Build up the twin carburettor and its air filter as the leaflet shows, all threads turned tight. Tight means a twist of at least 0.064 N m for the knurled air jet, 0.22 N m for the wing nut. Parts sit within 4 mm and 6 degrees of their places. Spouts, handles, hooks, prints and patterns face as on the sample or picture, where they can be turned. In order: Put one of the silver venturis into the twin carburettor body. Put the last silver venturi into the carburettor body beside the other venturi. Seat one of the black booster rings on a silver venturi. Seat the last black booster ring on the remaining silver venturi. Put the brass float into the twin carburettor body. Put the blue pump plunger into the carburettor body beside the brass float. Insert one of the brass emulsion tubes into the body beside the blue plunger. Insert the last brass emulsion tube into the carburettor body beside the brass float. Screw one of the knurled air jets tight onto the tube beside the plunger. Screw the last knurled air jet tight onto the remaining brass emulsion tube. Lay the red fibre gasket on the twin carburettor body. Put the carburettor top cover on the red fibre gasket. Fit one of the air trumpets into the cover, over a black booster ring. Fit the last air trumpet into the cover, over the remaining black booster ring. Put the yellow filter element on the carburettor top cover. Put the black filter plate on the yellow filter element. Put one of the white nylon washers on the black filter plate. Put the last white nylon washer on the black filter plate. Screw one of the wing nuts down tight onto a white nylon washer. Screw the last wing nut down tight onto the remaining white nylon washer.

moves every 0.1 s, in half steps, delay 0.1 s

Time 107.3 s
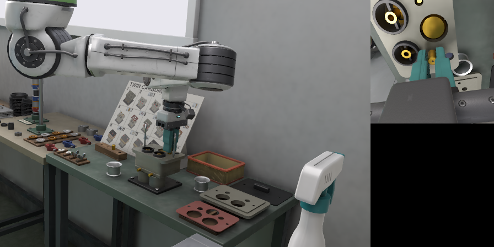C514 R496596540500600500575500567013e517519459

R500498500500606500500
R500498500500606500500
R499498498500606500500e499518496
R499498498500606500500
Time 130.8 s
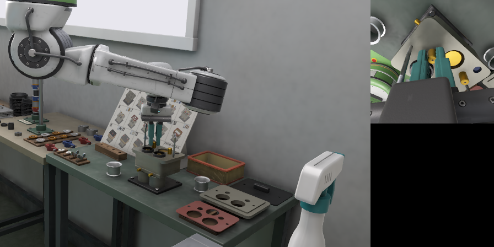C514 R483596552500600500600500500013e514537472

R500500500500608500500e495524497
R500500500500606500500
R500500500500606500500
R500500500502608499500e493526498
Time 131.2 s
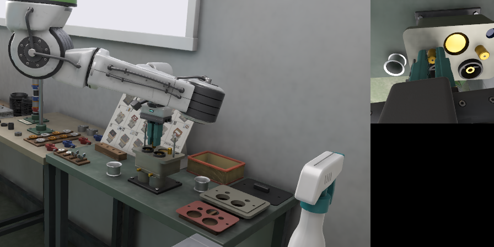C514 R483596552500600500578500437013e514541472

R500500500502608499500
R500500500500606500500e496516499
R500500500500606500500e503492501
R500500500500600500500
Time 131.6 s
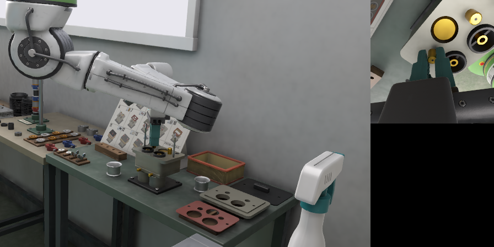C514 R483596552500600500511500401013e512546472

R500500500500564500500e500500500
R500500500500526500500
hold
hold
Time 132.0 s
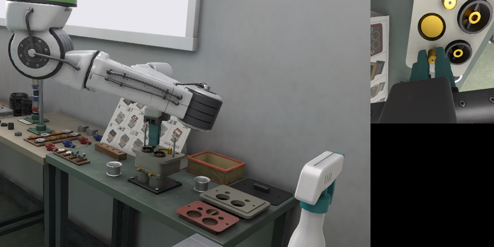C514 R483596552500600500472500404013e512545472

R500500500500498500510
R500500500500500500506
R500500500500500500500
hold
hold
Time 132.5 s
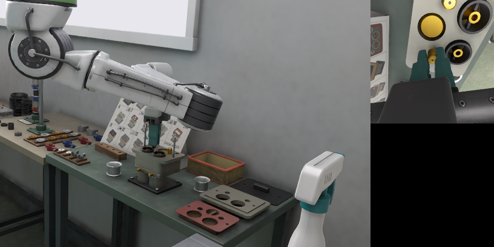C514 R483596552500600500472500404015e512545472

hold
R500498500500492500500
R500498500500454500500
R500498500500410500500
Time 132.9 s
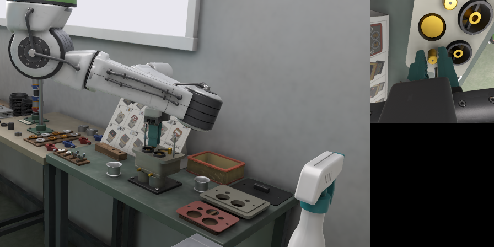C514 R483596552500600500478500402019e513545472

R499500498500388500500e508470500
R499500498500384500500
R500498500500384500500
R500498500500384500500e507468502
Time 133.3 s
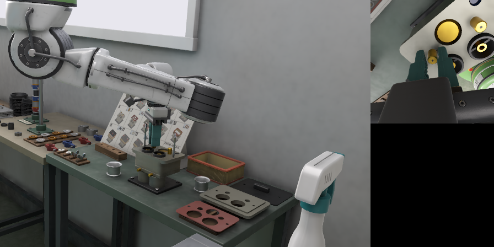C514 R483596552500600500554500416019e514539472

R500500500500384500500
R500500500500386500500
R500498500500386500500e504476501
R499498498500384500500
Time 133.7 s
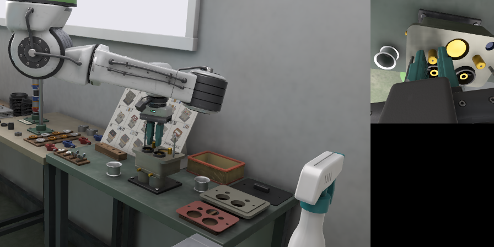C514 R483596552500600500599500484019e515533472

R499500498500384500500e503474503
R500500500500384500500
R500498500500384500500
R500498500500384500500e502474506
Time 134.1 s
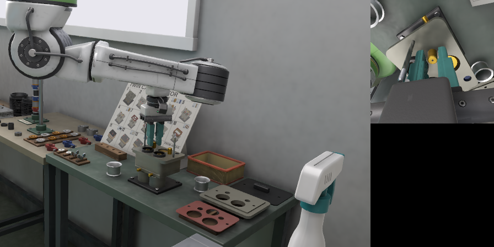C514 R483596552500600500584500555019e516529473

R500498500500384500500
R500498500500384500500
R498500501500384500500e500482506
R498500501500384500500
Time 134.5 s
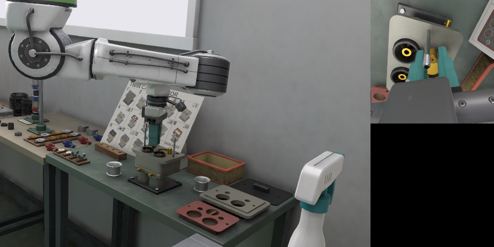C514 R483595552500600500515500599019e516525473

R500500500500384500500
R500500500500384500500e501482502
R500498500500384500500
R499498498500392500500
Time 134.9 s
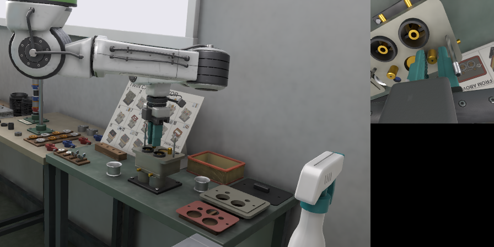C514 R483596552500600500428500569019e516520475

R499500498500432500500e501486502
R500500500500474500500
R500498500
hold
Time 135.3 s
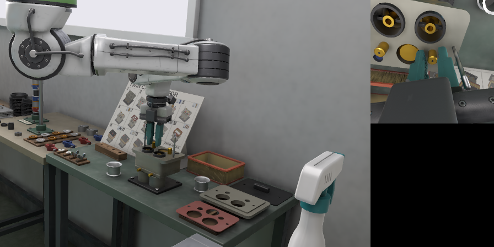C514 R483596552500600500406500535019e516518475

hold
R500500500500500500489
hold
hold
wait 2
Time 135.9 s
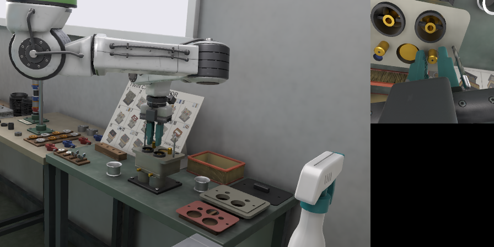C514 R483596552500600500406500535015e516518475

hold
R500498500500524500500
R500498500500564500500
R500498500502594499500
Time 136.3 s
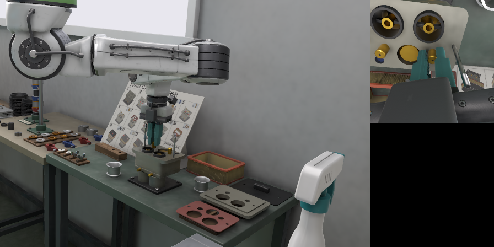C514 R483596552500600499411500546013e516519475

R500498500502604499500e501514491
R500498500500606500500
R500498500500606500500
R500498500500606500500e499514498
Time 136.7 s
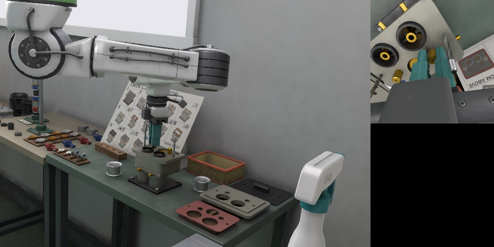C514 R483596552500600500467500594013e516522474

R500498500500606500500
R500498500500606500500
R500498500500606500500e499514498
R500498500500606500500
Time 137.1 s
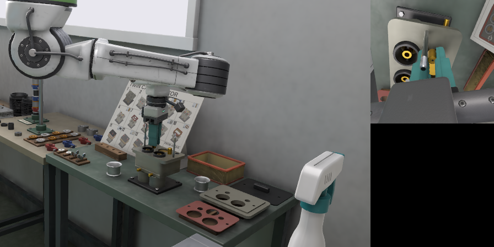C514 R483596552500600500542500591013e516526473

R500500500500606500500
R500498500500606500500
R500498500500606500500e497518499
R500498500500606500500
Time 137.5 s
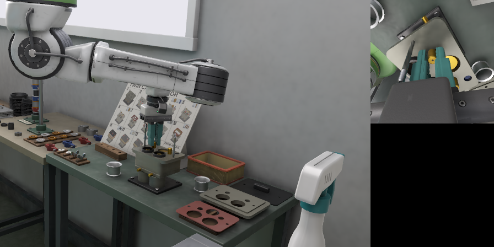C514 R483596552500600500593500536013e515530473

R500498500500606500500
R500498500500590500500e497516499
R500498500502564499500
R500498500502544499500
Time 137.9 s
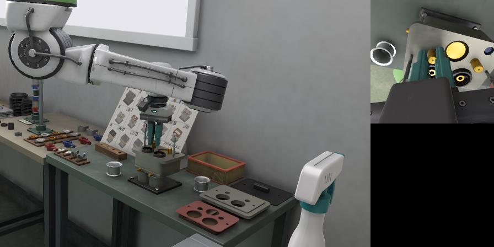C514 R483596552500600500595500468013e515534472

R500498500500536500500
R500498500500534500500
R500498500500534500500
R500498500500550500500e498508501
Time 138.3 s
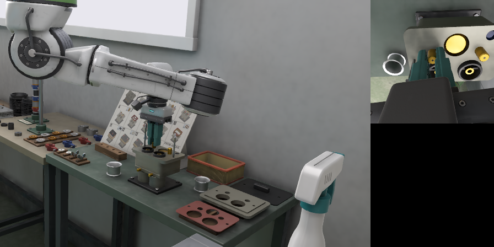C514 R483596552500600500583500444013e515537472

R500498500500578500500
R500498500500598500500e496518499
R500498500500604500500
R500498500500606500500
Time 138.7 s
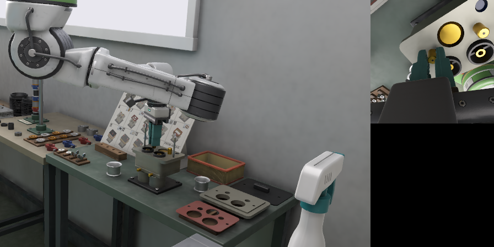C514 R483596552500600500538500408013e514540472

R500498500500606500500e493526498
R500498500500582500500
R500498500500542500500
hold
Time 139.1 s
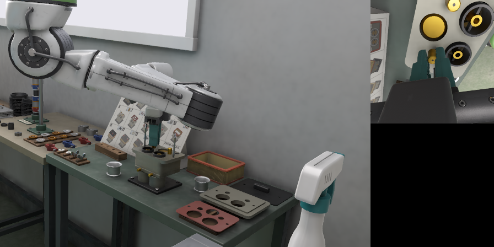C514 R483596552500600500475500403013e512545472

hold
hold
R500498500500500500510
R500498500500500500505
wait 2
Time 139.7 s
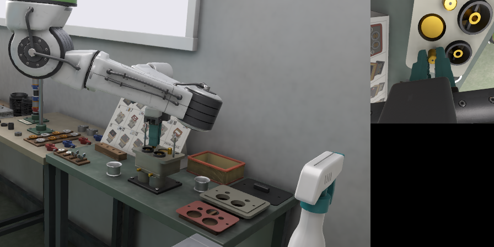C514 R483596552500600500473500404016e512545472

hold
hold
R499500498500474500500
R499500498500430500500e506480500
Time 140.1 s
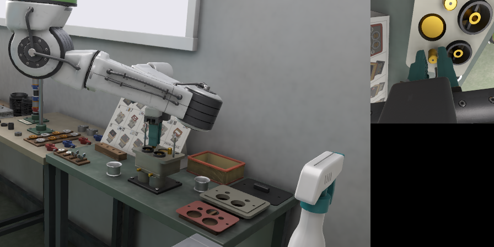C514 R483596552500600500475500403018e512545472

R500500500500398500500
R498500501500386500500e509468501
R498500501500384500500
R500498500500384500500
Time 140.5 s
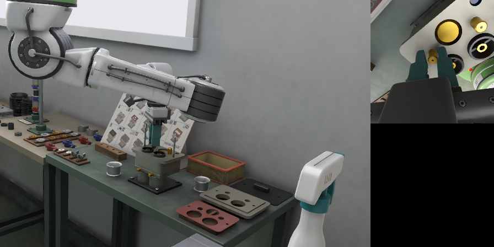C514 R483596552500600500555500416018e514539472

R499498498500384500500e505472503
R499498498500384500500
R500498500500384500500
R500500500500384500500e504474501
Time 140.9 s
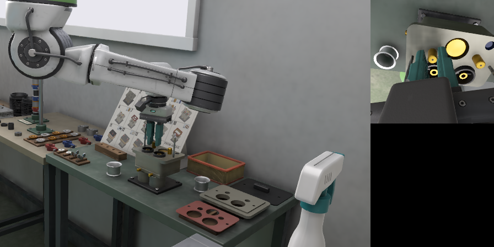C514 R483596552500600500597500475018e515535472

R500500500500384500500
R500498500500384500500
R500498500500384500500e502476506
R500500500500384500500
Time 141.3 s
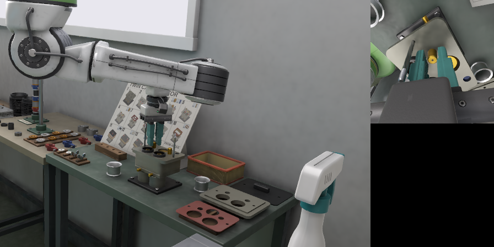C514 R483596552500600500577500564018e516529473

R499500498500384500500
R500498500500384500500e501478504
R500498500500384500500
R500500500500384500500
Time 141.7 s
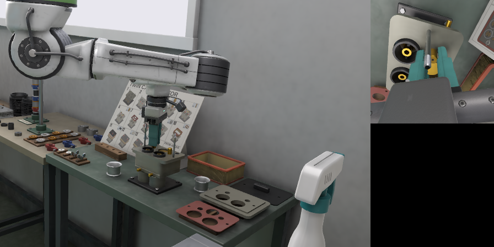C514 R483596552500600500503500600018e516524474

R499500498500384500500e500478506
R500498500500384500500
R498498501500384500500
R500498500500384500500e500480506
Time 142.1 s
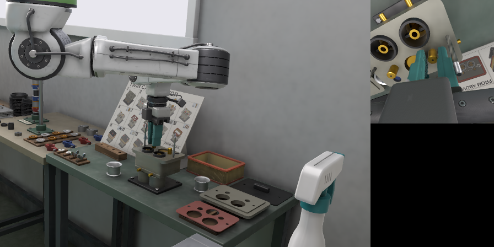C514 R483596552500600500435500576018e516521474

R500500500500410500500
R500500500500456500500
R500500500500488500500
hold
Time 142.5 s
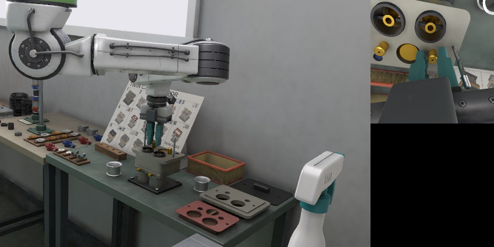C514 R483596552500600500406500534018e516518475

hold
R499498498500500500490
hold
hold
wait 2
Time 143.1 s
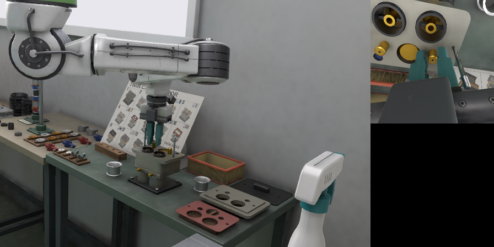C514 R483596552500600500406500534018e516518475

hold
R500500500500508500500
R500500500500544500500
R500500500500582500500
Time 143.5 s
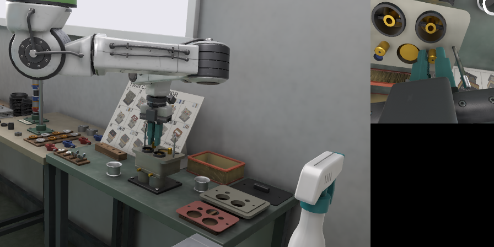C514 R483596552500600500407500536013e516518475

R500500500502602499500e499514498
R500500500502606499500
R500500500500606500500
R500500500500606500500e499518498
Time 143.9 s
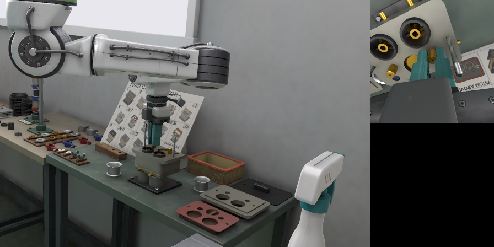C514 R483596552500600500458500591013e516523474

R500500500500606500500
R500500500500606500500e499516498
R500500500500606500500
R500500500500606500500e499512498
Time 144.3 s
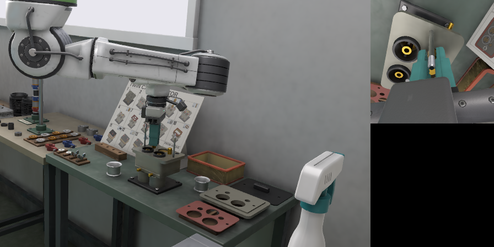C514 R483596552500600500523500597013e516525473

R500500500500606500500
R500500500500606500500
R499500498500606500500
R499500498500606500500e498522494
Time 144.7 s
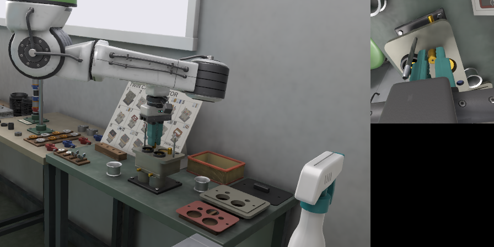C514 R483596552500600500585500553013e516529473

R499500498500606500500
R499500498500606500500e497516499
R499500498500606500500
R499500498500606500500
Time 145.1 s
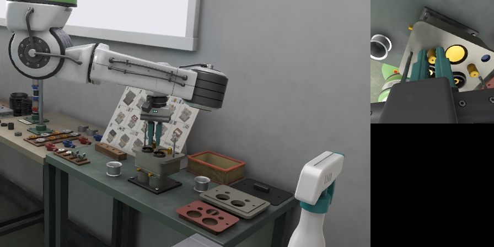C514 R483596552500600500598500479013e515534472

R499500498500608500500e495526497
R499500498500608500500
R499500498500606500500e495524497
R499500498500606500500
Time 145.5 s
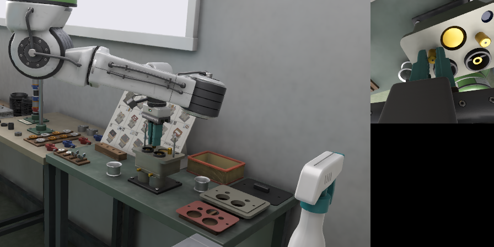C514 R483596552500600500555500416013e514539472

R497500499500606500500e494524500
R497500499500598500500
R498500501501562502500
R498500501501524502500
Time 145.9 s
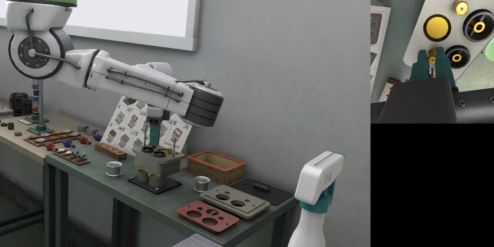C514 R483596552500600500483500401013e513544472

hold
hold
R500500500500500500510
R500500500500500500505
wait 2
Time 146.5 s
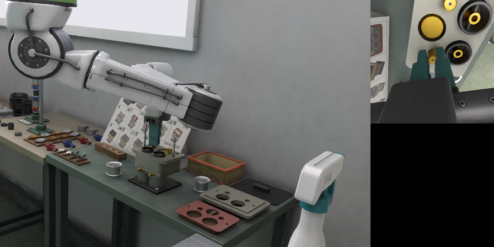C514 R483596552500600500473500404013e512545472

hold
hold
R500498500500492500500
R500498500500454500500e504484501
R500498500500412500500
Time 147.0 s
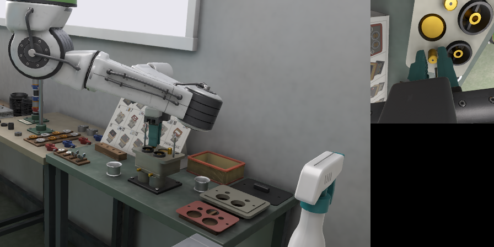C514 R483596552500600500479500402018e513544472

R499500498500390500500e508470500
R497500499500384500500
R499500498500384500500e507468502
R500498500500384500500
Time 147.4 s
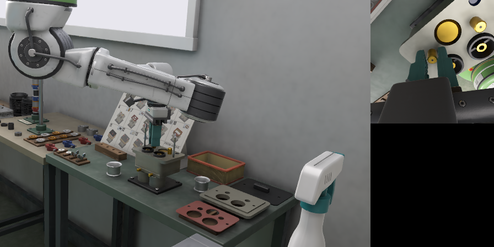C514 R483596552500600500545500411018e514540472

R500498500500384500500
R498498501500384500500e505472503
R500500500500384500500
R500500500500384500500
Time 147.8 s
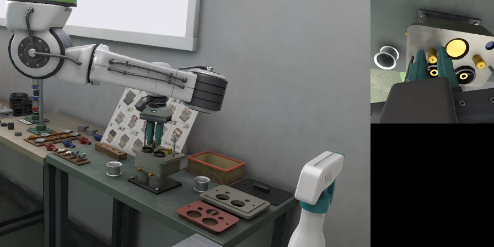C514 R483596552500600500599500484018e515532472

R500498500500384500500
R500498500500384500500e503472503
R499500498500384500500
R499500498500384500500
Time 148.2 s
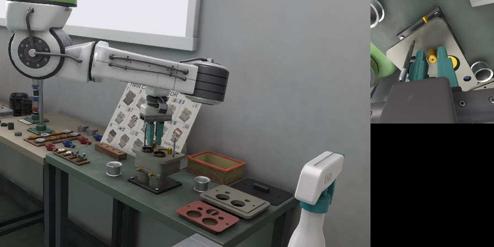C514 R483596552500600500583500555018e516529473

R500498500500384500500
R500498500500384500500e501478504
R500500500500384500500
R500500500500384500500e500480506
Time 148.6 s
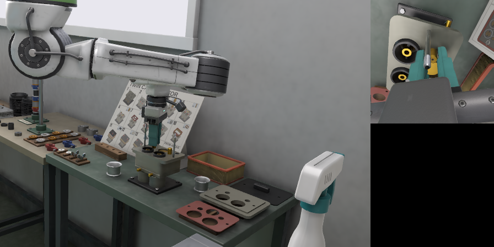C514 R483596552500600500504500600018e516524474

R500498500500384500500
R500498500500384500500e500476506
R500500500500384500500
R500498500500392500500
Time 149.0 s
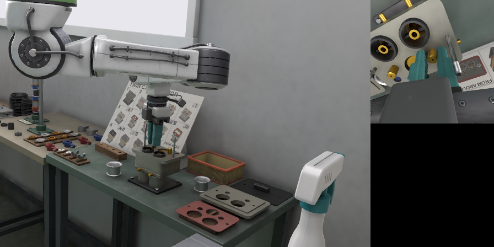C514 R483596552500600500428500569018e516519475

R500498500500432500500
R500498500500474500500
R500500500
hold
